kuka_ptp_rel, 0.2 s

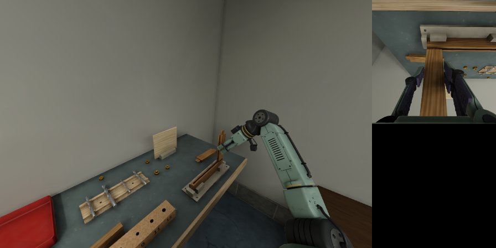R joints 56 83 -51 74 95 -94 -34, 851 -146 1008, 39 49 -78, -78 62 -1, 44. Torso joints 605. Base. Camera 249 8 1373, 93 8 -37, 8 -100 0

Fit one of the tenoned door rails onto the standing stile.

PTP_REL {A1 0.21, A2 -0.91, A3 -0.24, A4 0.67, A5 -0.51, A6 0.36, A7 -0.09}
GRIP(34.6)
